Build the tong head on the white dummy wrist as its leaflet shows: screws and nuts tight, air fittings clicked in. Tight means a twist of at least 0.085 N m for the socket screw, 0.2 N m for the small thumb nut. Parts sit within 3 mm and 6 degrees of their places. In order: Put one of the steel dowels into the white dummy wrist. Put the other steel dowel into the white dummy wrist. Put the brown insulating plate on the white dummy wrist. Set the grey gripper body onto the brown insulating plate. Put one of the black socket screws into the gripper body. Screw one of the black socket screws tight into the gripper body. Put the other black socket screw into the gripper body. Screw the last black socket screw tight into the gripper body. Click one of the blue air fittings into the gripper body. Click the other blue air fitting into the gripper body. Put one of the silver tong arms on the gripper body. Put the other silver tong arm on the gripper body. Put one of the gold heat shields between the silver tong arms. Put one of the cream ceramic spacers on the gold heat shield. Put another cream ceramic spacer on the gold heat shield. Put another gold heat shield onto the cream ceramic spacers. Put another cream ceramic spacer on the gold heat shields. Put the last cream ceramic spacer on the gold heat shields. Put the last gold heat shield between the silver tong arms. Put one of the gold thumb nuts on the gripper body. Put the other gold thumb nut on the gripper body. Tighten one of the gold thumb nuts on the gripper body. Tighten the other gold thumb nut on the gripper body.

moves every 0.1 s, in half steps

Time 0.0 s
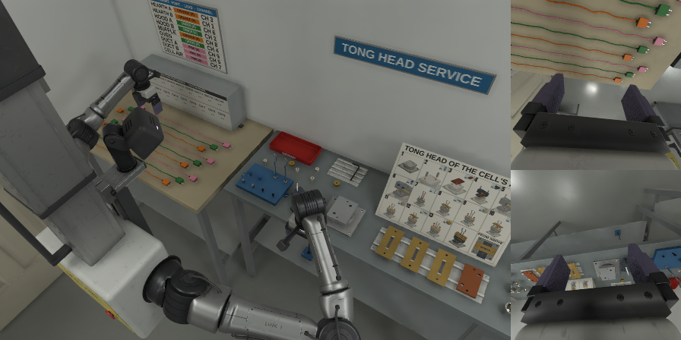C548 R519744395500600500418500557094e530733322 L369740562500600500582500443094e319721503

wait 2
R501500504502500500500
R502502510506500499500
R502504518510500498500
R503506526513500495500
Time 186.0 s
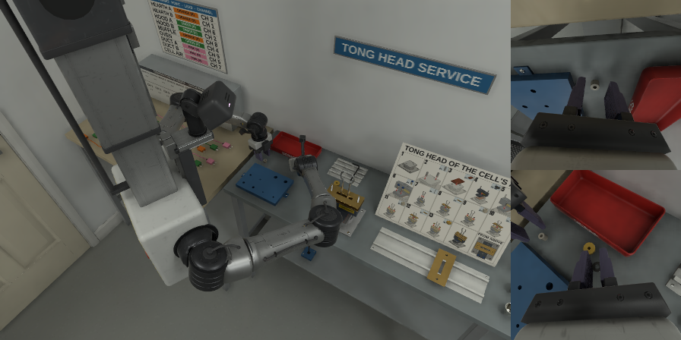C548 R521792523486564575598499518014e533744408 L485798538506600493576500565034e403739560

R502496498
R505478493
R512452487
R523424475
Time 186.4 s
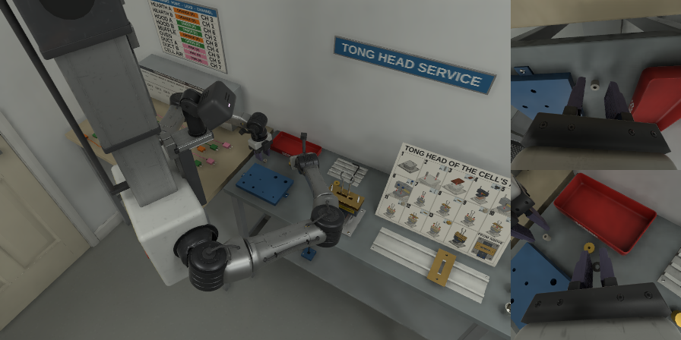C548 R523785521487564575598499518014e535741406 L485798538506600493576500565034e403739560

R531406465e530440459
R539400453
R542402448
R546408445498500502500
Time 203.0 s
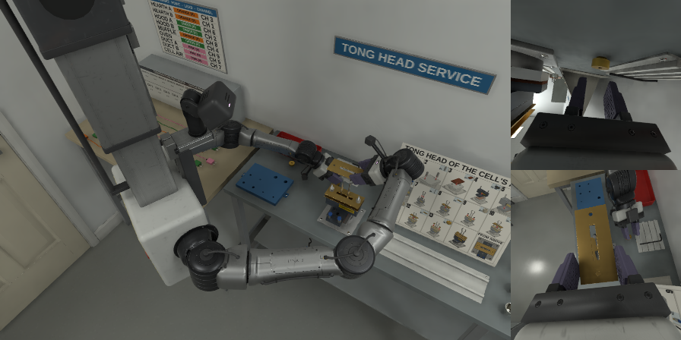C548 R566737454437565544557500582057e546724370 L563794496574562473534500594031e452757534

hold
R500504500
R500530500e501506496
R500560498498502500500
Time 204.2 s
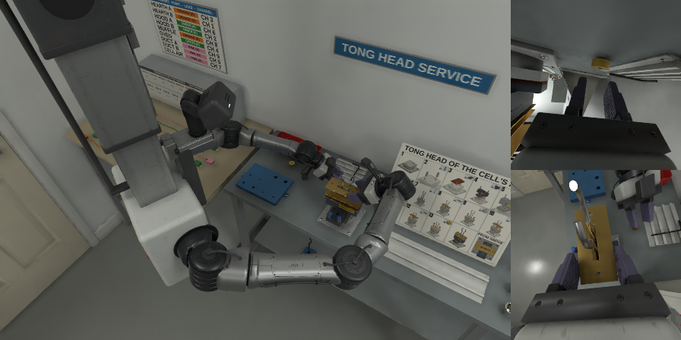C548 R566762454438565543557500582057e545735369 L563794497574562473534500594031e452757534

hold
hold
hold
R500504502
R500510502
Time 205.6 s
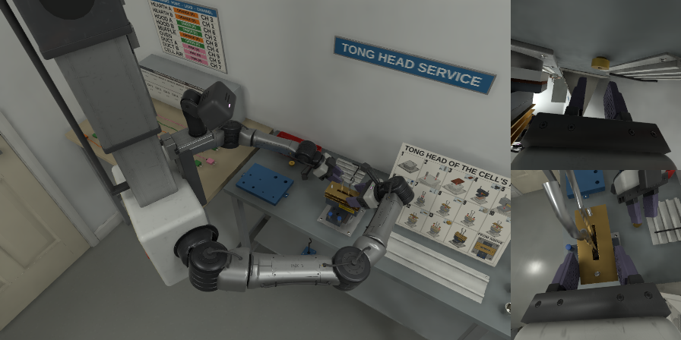C548 R566768454437564544557500582057e545739370 L563794497574562473534500594031e452757534

R500502500500500498510 L472478520504488511500
L447476538505480522500
L427488550507470531500
L416496557506462540500
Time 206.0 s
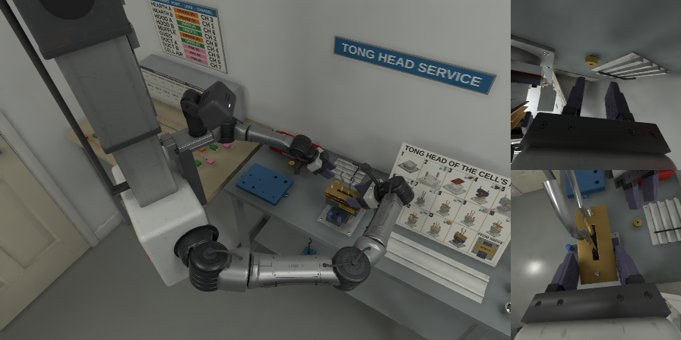C548 R566768454437564544557500582063e545739369 L554790503568572486520500598040e446754540

L414500557505458544500e474464532
L414504557502456547500
R503496497 L412506556498456547500
R512486491 L409510554494456548500
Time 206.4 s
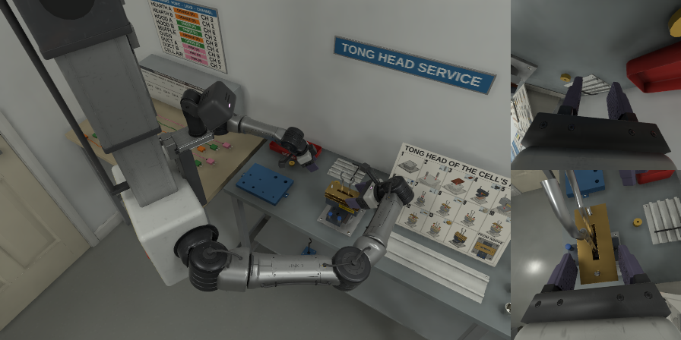C548 R566768454438565544557500582067e545738369 L538790514547588503494500600042e441748546

R525474482 L409512552492458547500
R536468486498506498500 L414516549490462541500
R543472499497514497500 L422522547489468535500
R550480524495530495500 L442528535491476524500
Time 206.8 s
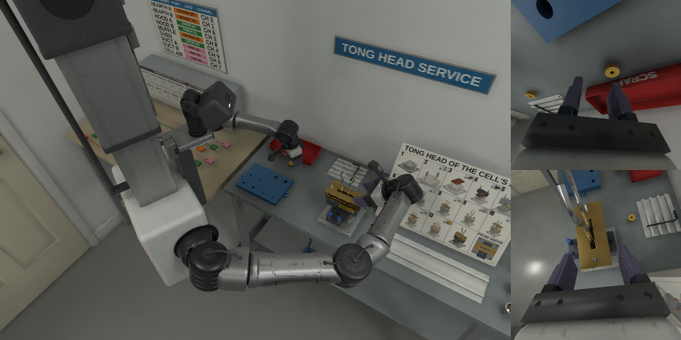C548 R573763452440566546561500579067e545735370 L518794525515599506464500593042e434746550

R559486549492546491466 L461528521493486516500
R559490565488558490500 L483518508497494507500
R556494572485566489500
R545498576483572489500
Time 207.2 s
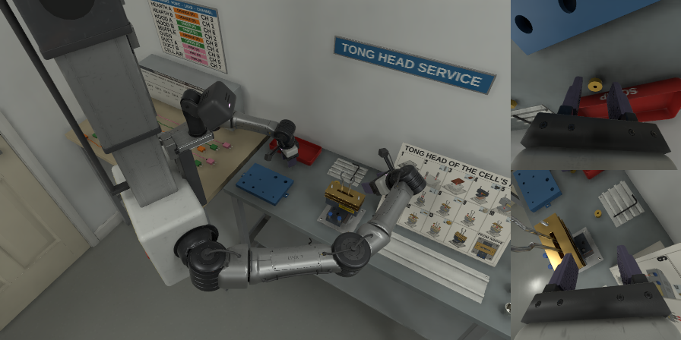C548 R583760462460572557582501557064e545730377 L513798528508600504457500590042e432747551

R533500577482574492500
R518504576480576494500
R507508570481576496500
R492512567479576498500e492454549
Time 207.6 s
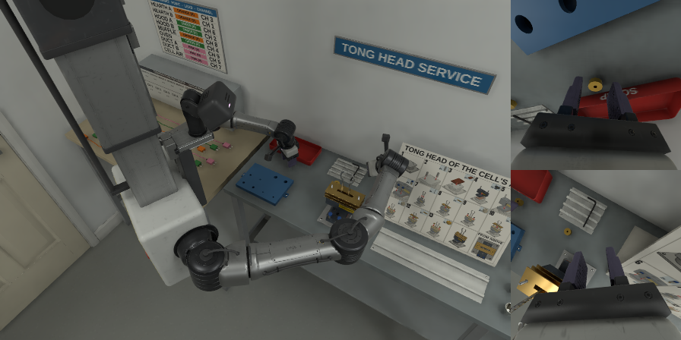C548 R589761477495581558600501508033e545724384 L514798528508600504457500590042e432747551

R480516559480576502500
R470518553480578504500
R463524545481578508500
R455526538482578510500
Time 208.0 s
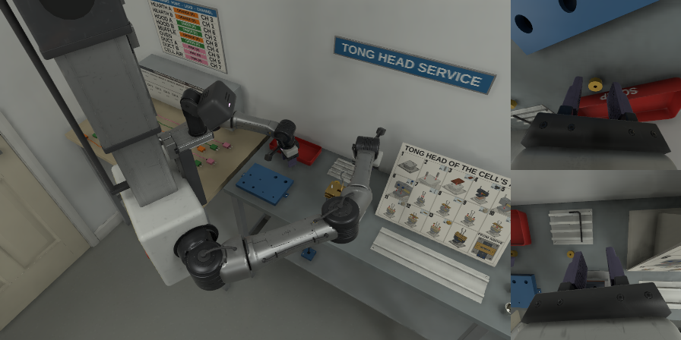C548 R584765489522590538586500449033e541716397 L514798528508600504457500591042e432747551

R451530531484578514500
R448534525487576515500
R445538522487576517500
R443544518490576519500
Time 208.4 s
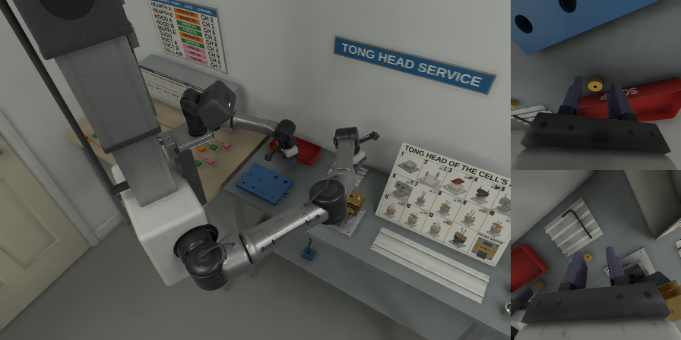C548 R575771494527595518553500415033e535716412 L514798528508600504457500591042e432747551

R444552516494574518500
R447560511496572519500
R451566508498570519500
R460572506499562516500
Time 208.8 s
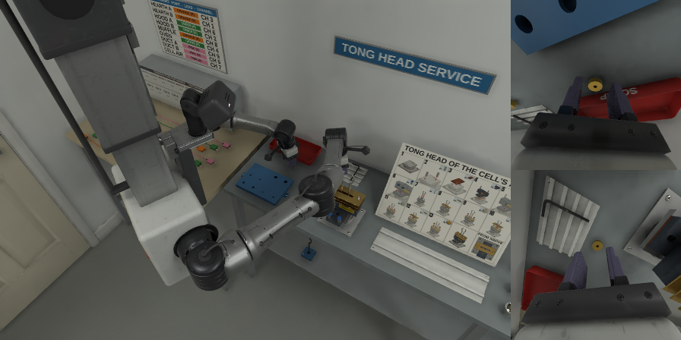C548 R564782497519598501504500400033e528723422 L514798528508600504457500591042e432747551

R470572504501554514500
R482562502503540512500
R492546500504526507500
R498524500 L500500500
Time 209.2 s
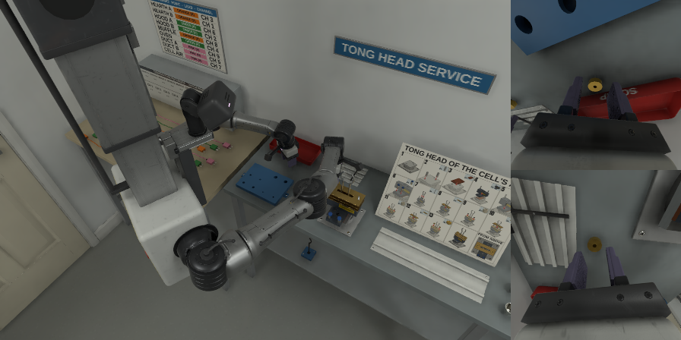C548 R558796498508600497468500405033e524732426 L513798528508600504457500591042e432747551

R500508500500504500500
hold
hold
R500508500
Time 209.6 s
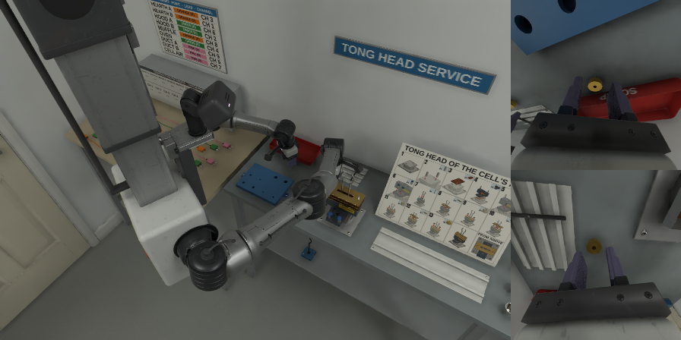C548 R558798498508600497466500406033e524733426 L513798528508600504457500591042e432747551

R500518502
R498530502
R498534500
R500526500
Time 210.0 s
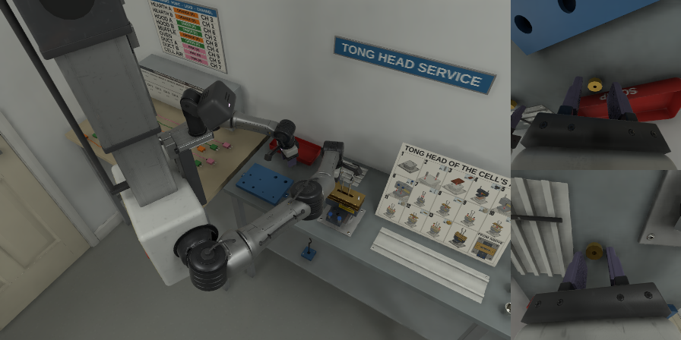C548 R558803498508600497466500406033e522736428 L513798528508600504457500591042e432747551

hold
hold
R500500500500500500466
hold
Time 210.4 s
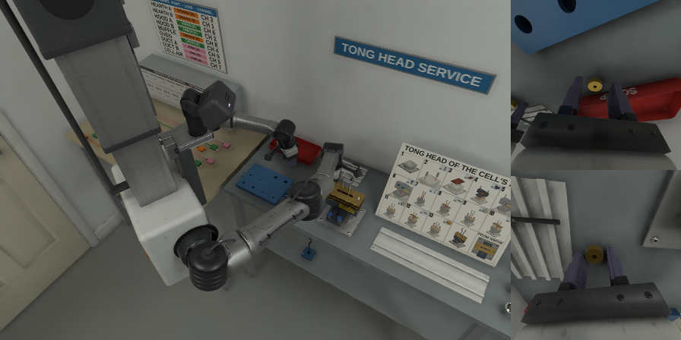C548 R558804499508600497466500406033e521737428 L513798528508600504457500591042e432747551

hold
hold
hold
hold
R500498500
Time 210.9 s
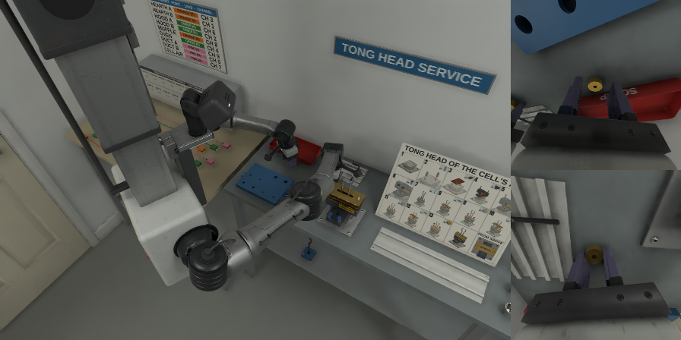C548 R558804498508600497466500406024e521737428 L513798528508600504457500591042e432747551

R500484500
R500470500500498500500
R502458500500492500500
R504454499500488500500
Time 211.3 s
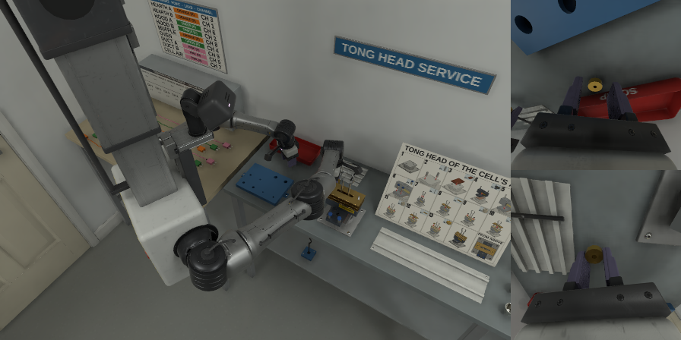C548 R558799498508600497468500405024e523734427 L513798528508600504457500591042e432747551

R504458499500486500500
R504468501500486500500
R502482500
hold
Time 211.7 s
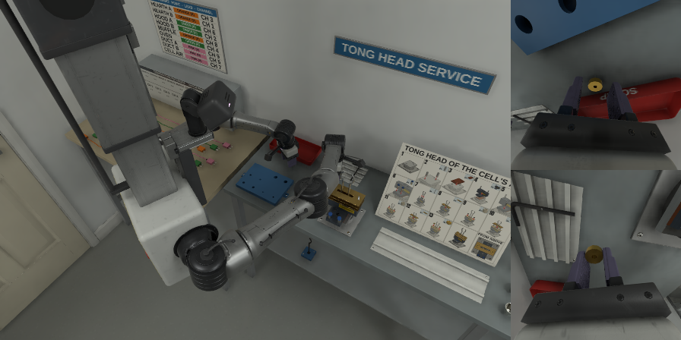C548 R559792498509600498476500403024e525730425 L513798528508600504457500591042e432747551

R500500500
hold
hold
R506478499500488500500
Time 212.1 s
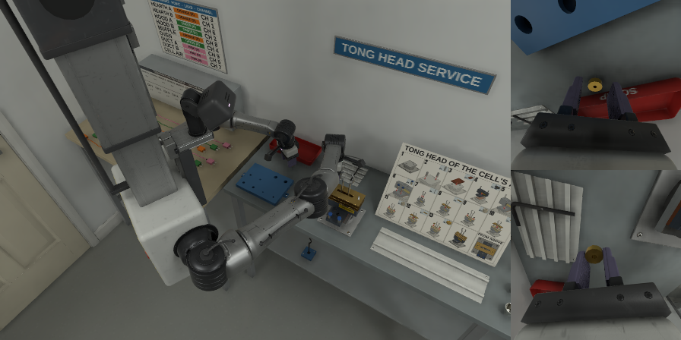C548 R559792498509600498476500403024e525730425 L513798528508600504457500591042e432747551

R516454497500474500500
R529428494500458500500
R539420492500446500500
R547414488500438500500
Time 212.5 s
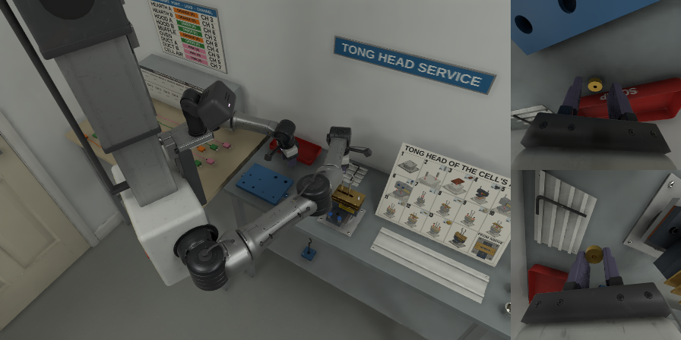C548 R564780497509600500504500400024e527723423 L513798528508600504457500591042e432747551

R550420483500432500500
R552426477500430502500
R553430472500428500500
R554436466500426500500
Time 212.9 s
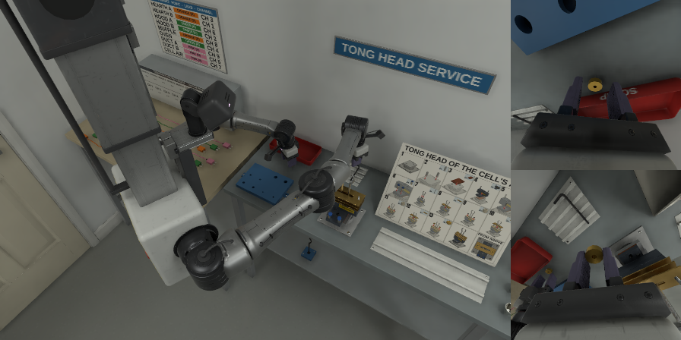C548 R574764493507600504550500414024e529716421 L513798528508600504457500591042e432747551

R551438461500424500500
R547446451500426500500
R540448440500426500500
R530460428500426500500
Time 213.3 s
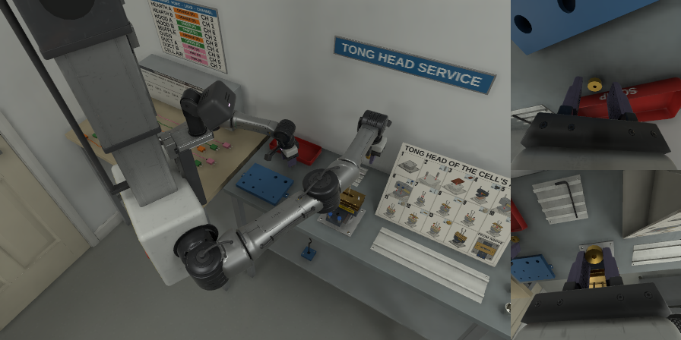C548 R584752483504600507587500451024e532711415 L513798528508600504457500591042e432747551

R515468419500426500500
R498484413500428500500
R479498410500428502500
R463516412500432502500
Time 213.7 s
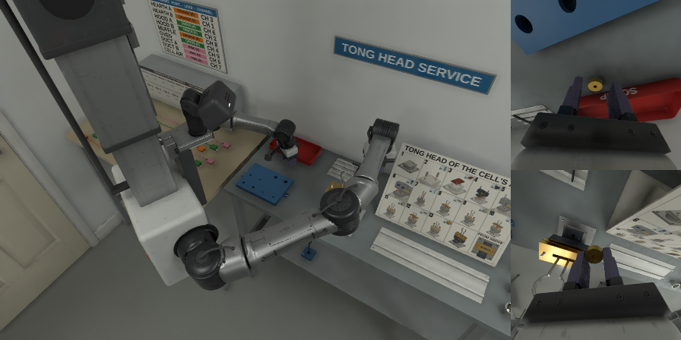C548 R584748466500600509600500500024e542708392 L514798528508600504457500591042e432747551

R452528418500436502500e525508388
R448546429498442500500e514512403
R451554443498450500500
R463554463500464502500
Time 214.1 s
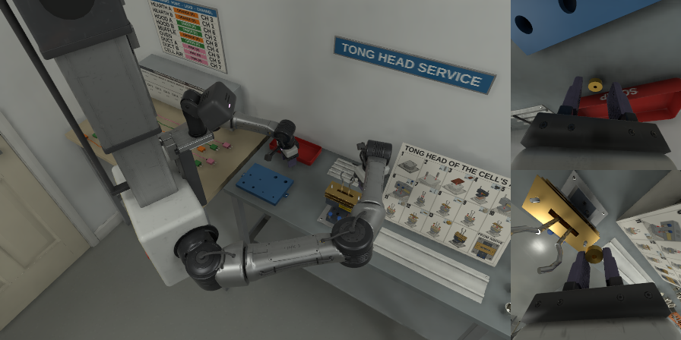C548 R575756451497600508591499541024e546711372 L513798528508600504457500591042e432748551

R479546480500478502500
R492528493500488502500
R498510500
hold
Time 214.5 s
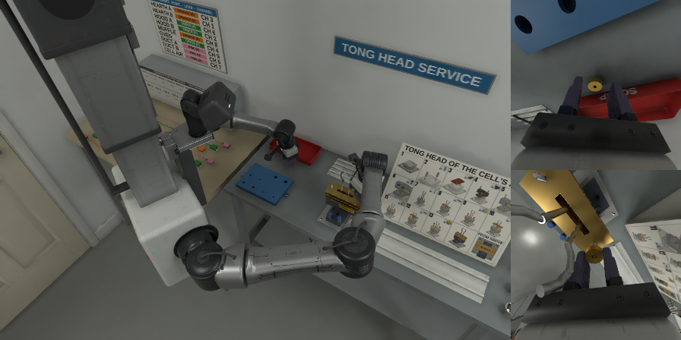C548 R572762448495600508586500551024e546714368 L513798528508600504457500591042e432748551

hold
R500514500498502498500
R498524500
R498528500
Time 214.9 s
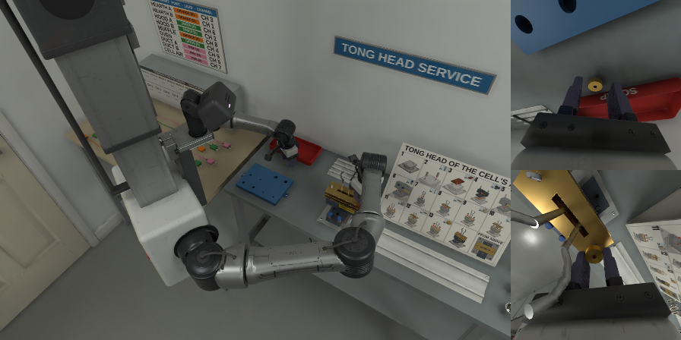C548 R572765448496600507586500550024e546715369 L513798528508600504457500591042e432748551

R500520500
R502512500
hold
hold
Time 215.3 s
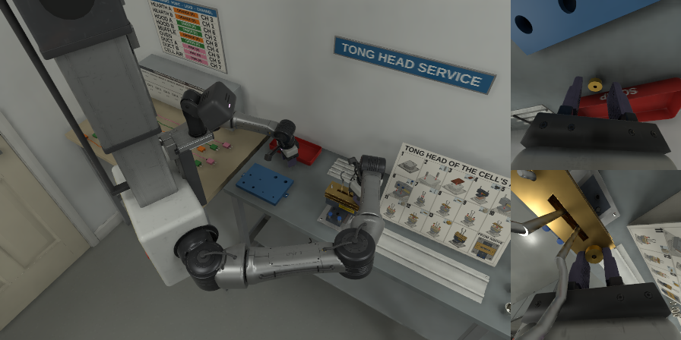C548 R572767448496600507586500550024e546716369 L513798528508600504457500591042e432748551

R500504500500500500514 L500516500
R500504500500500500507 L500530500500500502500
L500534500
L500524500500500500460
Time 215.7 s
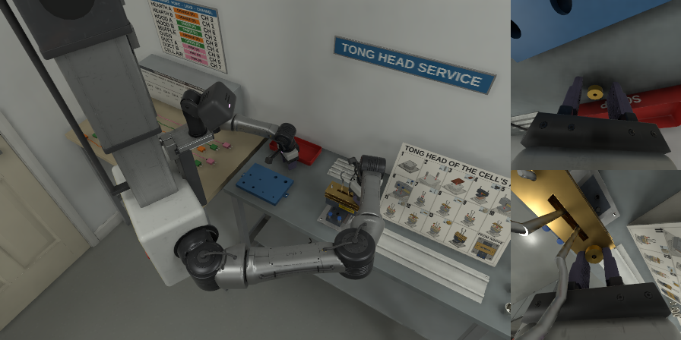C548 R572767448496600507586500550028e546716368 L514803528507600504457500591042e432750550

L498516500500500500460
L498506500500500500460
hold
L500498500500500500468
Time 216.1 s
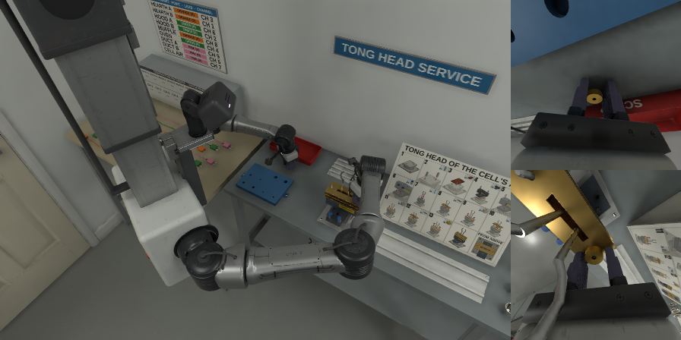C548 R572768448496600507586500550031e546716369 L513804528508600504457500591025e432751550

L500500500
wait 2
R502498498
R509488486
R517478474502498502500
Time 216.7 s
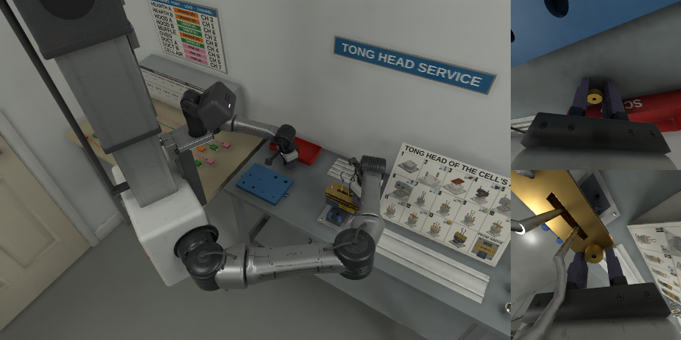C548 R572768448496600507586500550031e546716368 L513804528507600504457500591024e432751550

R516474478521486514500
R507478494543472530500
R500484508554466542500
R496486517555464546500
